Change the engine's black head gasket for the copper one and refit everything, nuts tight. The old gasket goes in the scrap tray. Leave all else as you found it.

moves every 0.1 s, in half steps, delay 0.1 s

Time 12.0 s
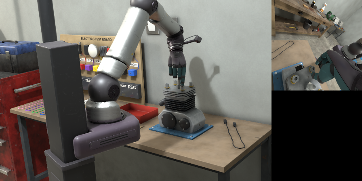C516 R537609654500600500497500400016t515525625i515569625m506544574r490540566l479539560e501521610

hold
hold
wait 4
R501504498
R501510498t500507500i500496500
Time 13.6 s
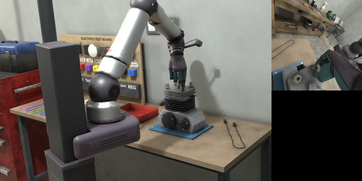C516 R538613654500600500497500400006t515531624i516561625m506543574r490540566l478539559e501522611

Rt502523492i503482492m500500497r500500497
R499498496500492500500t502523492i503481492m500500497r500500497l501501497
R499498496500456500500m500500497r500500497
R501498496500414500500m500500497r500500497l500500498
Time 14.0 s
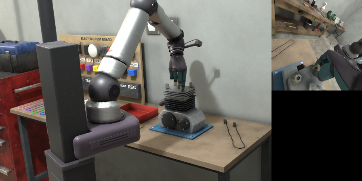C516 R538613654500600500499500400004t515533624i516560625m506544570r490540562l479540556e501522611

R501498496500378500500m500500497r500500497l500500498
R501498496500362500500e452448434
R501498496500356500500t503522492i503483493m500500497r500501497l500501498
R501498496500356500500
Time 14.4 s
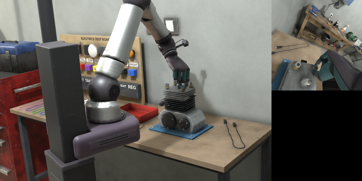C516 R538613654500600500557500418004t515533624i516560624m506544567r491540559l479540553e495516606

R501498496500354500500t503521493i503484494m500500497l500501498
R501498496500354500500m500501498r499501499
R499498496502354499500
R499498496502358499500m500501499r499502499
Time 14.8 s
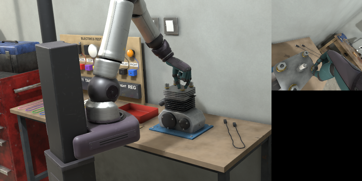C516 R538613654499600500599501484004t515533624i516559625m506545563r490541556l478541551e486508592

R499498496502376499500t502520493i502485494l500501500
R499498496501396498500t502519493
R501500496502412499500t501518494i502485495e514498451
R501500498504420499500i503483494
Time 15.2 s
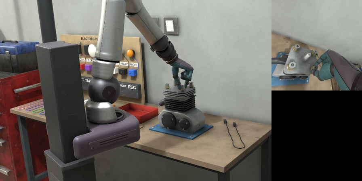C516 R537613654499600499587501549004t515535624i515561625m507545563r490543556l478542551e479505581

R503500497504424499500i503482493
R503500497504426499500t502517494i503483494
R503498497502428501500i503484494e610546400
R501498498502422501500i503483494
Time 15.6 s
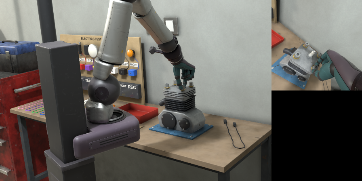C516 R538613654500600499559501580004t515535624i516561625m507545563r490543556l478542551e487506572

R501498498502410501500e643594385
R502498499502394501500e658626388
R502496499502378501500
R502496499503366503500
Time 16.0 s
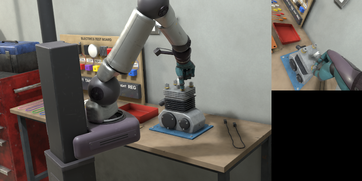C516 R538613654501600498514501599004t515534624i516561625m507545563r490543556l478542551e507518554

R502498499503358503500
R500498500501356504500
R499498498501356502500
R498498499501354502500
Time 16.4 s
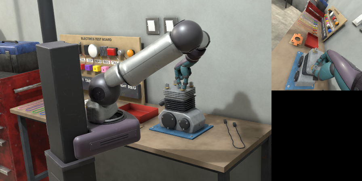C516 R538613654501600499441501581004t516535624i516561625m507545563r490543556l478542551e532545548

R498498499501354502500
R498498499499358502500
R498498499499394502500
hold
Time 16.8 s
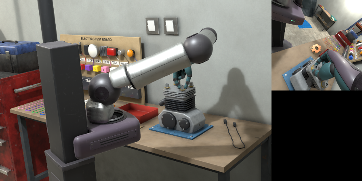C516 R538613654501600501401501516004t515535624i516561625m507545563r490543556l478542551e542558565

R497498497499474502500
Re505514511
Rt501517494i502484494
hold
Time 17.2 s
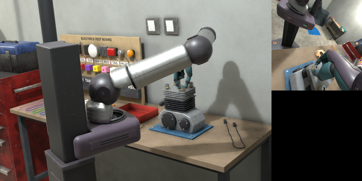C516 R538613654500600501400500498004t515534624i516561625m507545563r490543556l478542551e543560573

hold
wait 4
R498498499500502500500t501509497i501492497
R498498499500504500500t500501500i500499500
R498498499500518500500t500498500i500502500
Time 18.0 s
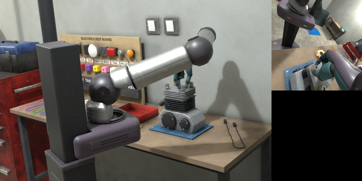C516 R538613654500600500400500498005t514534624i516561625m507545563r490543556l478542551e544561573

R499498498500540500500t500496500i500504500
R499500498500578500500t501493500i500506500m500500502r500499502l500499501
R499500498500612500500m500501504r501497503l501498505
R499498496500636500500m500500506r500498506l500499503
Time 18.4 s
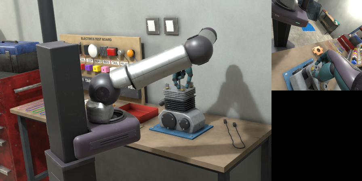C516 R538613654500600500403500523013t515528624i515566625m507545564r490542557l478542552e543560568

R499498496500648500500t500499500m500500506r500499504l501498505e435418381
R499498498502652499500l501499504
R499498498502652499500r500500502
R499498498504644499500m500500502r500500502
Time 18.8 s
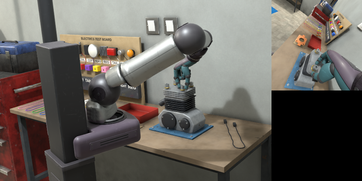C516 R538613654501600498448502585016t515526624i515568625m507545570r490540562l479539558e534548551

R498500499502636499500r500500502l500500502
R498500499502624499500r500500502
R499500498502610499500m500500501r500500502e337360603
R499498498502600499500r500500502
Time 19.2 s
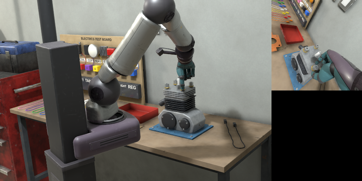C516 R538613654499600498519502598016t515526625i515568625m507545572r490540565l478539560e512522552

R501498496501594498500m500499501e350418621
R499496498501588498500
R499492498501582498500m500499501e395466588
R499492498501578498500m500499501e424482566
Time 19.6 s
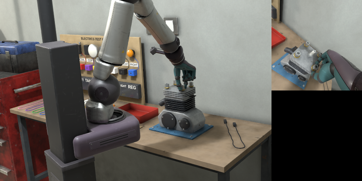C516 R538614653499600499565502576016t515526625i515568625m507544573r490540566l478539560e488507571

R501492498501582498500e455492549
R501494498501594498500
R502494499501608498500
R502496499501624498500
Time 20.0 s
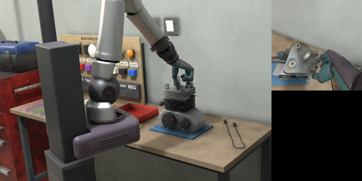C516 R538613653499600499592501540015t515526625i515568625m507543574r490540566l478539560e479504581

R499498498499638498500
R499500498499648498500
R495500497498652501500
R495502497498654501500
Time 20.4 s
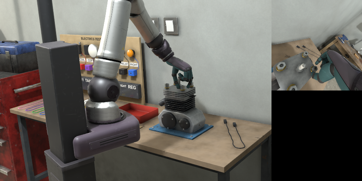C516 R538612654500600501594500467015t515526625i515568625m507543574r490540566l478539560e483507591

R495502497498652501500t500503500i500499500
R493502498498620501500t500506500i500496500
hold
R495500497499520502500t500505500i500496500
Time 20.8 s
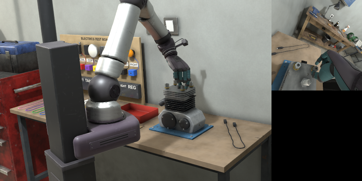C516 R538612654501600500546500411010t515529625i516566625m507543574r490540566l478539560e492515606

R497500497499480502500t500504500i500496500
R499500496501438502500t500500499i500496500
R499500496501400502500t500502499i499500500
R501500496501370502500t500508498i500496499r500500499l500500499
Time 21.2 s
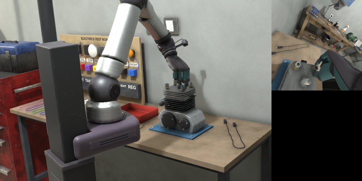C516 R538613654500600500556500417007t515531624i516562625m507543574r490540566l478539560e492515607

R499498496500354500500t501515496i502489496m500500497r500500497l501500497
R499498496500348500500t501521493i503482493
R498498494500348500500i503484494m500500497r500500497
R499498496500362500500t501521492m500500497r500500497l501500498
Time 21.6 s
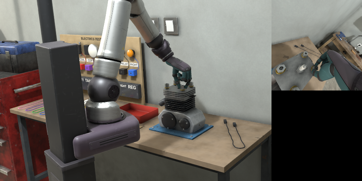C516 R538613654499600500598501480004t516533624i516560624m507543571r490540563l479539557e483508594

R499498496501382498500t501520493m500500497l501500498
R499498496502398499500i502484494m500500497r500500497l500500498e488490447
R499498496502410499500m500500497r500500497l500500498
R501498496502418499500
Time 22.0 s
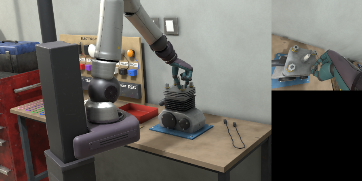C516 R537613654499600499590501544003t516534624i515561625m507544568r490540560l479540555e477504583

R501498496502424499500m500500497r500501497l500501498
R503498495502428499500
R503498497502428499500e588526419
R501500498502416501500m500501498r500501499l500501498
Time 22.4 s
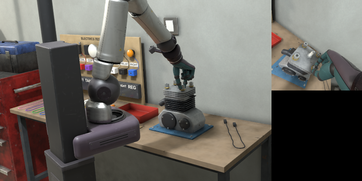C516 R537613654500600498564501577003t516535624i515561625m507544564r490541557l479540553e483505575

R501498498502400501500e653582377
R501496498503386503500
R501496498505374503500r499502499
R501496498505366503500
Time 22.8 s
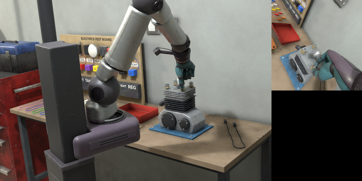C516 R537613654500600498516502599004t516534624i515561625m507545563r490542556l478541551e504515558

R501496498504358501500
R502496499502352501500
R500498500501348502500
R500498500501348502500
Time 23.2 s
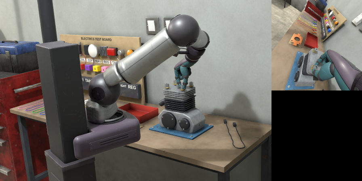C516 R538613654501600500442501582004t516534624i515561625m507545563r490543556l478541551e529541549

R499498498501348502500
R498498499501358502500
R498498499499398502500
hold
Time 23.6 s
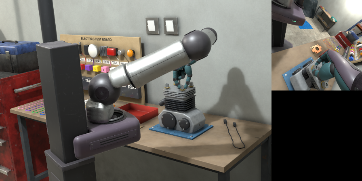C516 R538613654501600501401500515004t516534624i515561625m507545563r490543556l478541551e541555566

R498496499498478501500
hold
hold
Rt501512496i502489496
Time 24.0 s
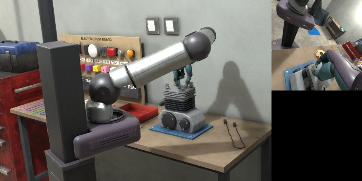C516 R538613654500600500400500498004t516534624i515561625m507545563r490543556l478541551e542557573

R498498499t501506499i501495499
R498498499500502500500t500499500i500501500
R498498499500506500500t500498500i500502500
R499498498500518500500t500497500i500504500
R499498498500554500500t500497500i500504500
R499498498500592500500i500502500e482472416
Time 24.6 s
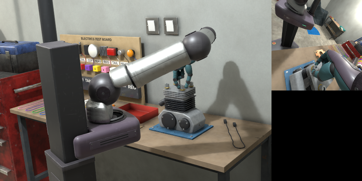C516 R538612654500600500400500501008t516531624i516564625m507545563r490543556l478541551e542557573

R499498496500624500500t500496500m500499504r500498504l500500502
R499498496500638500500i500501500m500498507r500499504l500499503
R499498498502644499500m499498507r500498507l501498506
R499498498502646499500t499499500m499500506l500499503
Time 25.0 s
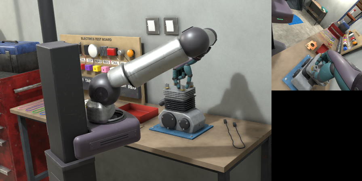C516 R538612654501600499416501554013t516527624i516566625m507543566r490542559l478541552e537550558

R499500498502646499500r500500503l500500502
R499500498502644499500i499500500m500501504r500500502l500500502
R498502499502640499500m500500502r500500502
R498502499502636499500m500501502
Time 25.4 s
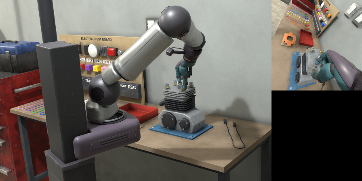C516 R538612654500600499480501598014t515526624i515567625m506543573r490541563l478540556e520530550

R499500496502618499500r500500502l501500502
R501496498503598497500e344412616
R501494498503582497500e375446597
R501492498501574498500
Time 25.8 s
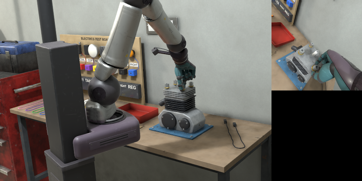C516 R538613654499600499546502589015t515526624i515568625m506544574r490541566l479540559e493509566

R499494498501570498500e420480567
R498494499499570498500l500499500
R499494496501570498500
R501494498502572499500
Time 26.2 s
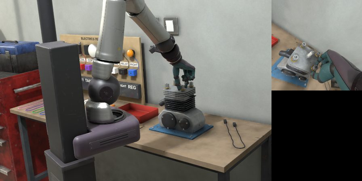C516 R538613654499600499576501565015t515526624i515568625m506544574r490541566l479539559e479504579

R501496498501584498500
R502498499500606500500
R499498498499626498500
R500496500499638498500
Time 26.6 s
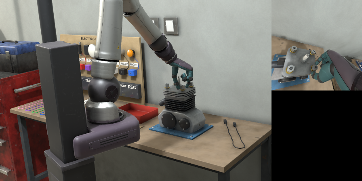C516 R538613653499600500597501526015t515526624i515568625m506544574r490541566l478539559e477505585

R498498499499642498500
R497500497500644500500
R495502497498646501500
R495502497498646501500
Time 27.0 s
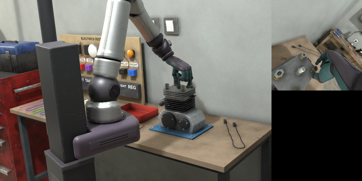C516 R538612654500600501588500452015t515526624i515568625m506544574r490541566l478539559e483509598

R494502500499620502500t500505500i500496500
R496500499499578502500
R497500497501534502500t500505500i500496500
R497498497501504502500t500504500i500496500
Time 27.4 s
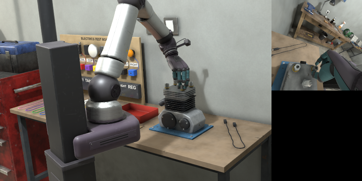C516 R538612654501600500538500407010t515530624i515565625m506544574r490541566l478539559e490516610

R499500496501470502500i500496500
R499500496501428502500t500502499i500499499
R501500496500390500500t501508497i501494498m500500498r500500498l501501499
R499498496500366500500t501516494i502487495m500500497r500500497l501500497e457452416
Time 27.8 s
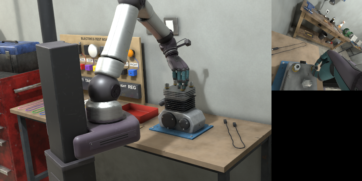C516 R538612654500600500546500411006t515532625i515562625m506544574r490541566l478539559e489515609

R499498496500358500500t501520493i503484494l501500497
R499498496500356500500m500500497r500500497l501500497
R499498496500354500500m500500497r500500497
R499498496502354499500m500500497l500500498
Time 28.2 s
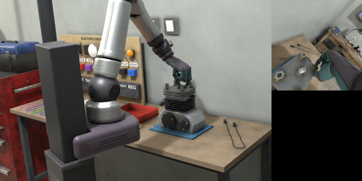C516 R538613654499600500594501465004t516533624i516560624m506544571r490541563l479539556e482508596

R499498496502366499500m500500497r500500497l500500498
R499496496502390499500
R499496496501412498500m500500497r500501497l500501498
R501498496501428498500
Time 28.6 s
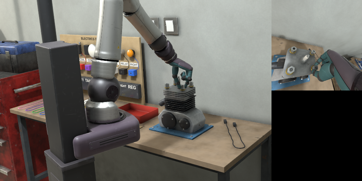C516 R538613654499600499593502537004t516534624i516561624m506544568r490540560l479539554e476504584

R501498496502432499500t501517494i502484494m500500497r500501498l500501498
R501498496502434499500
R501498498502434499500m500501497r500501498l500501499e570516436
R501498498502434499500e582524427
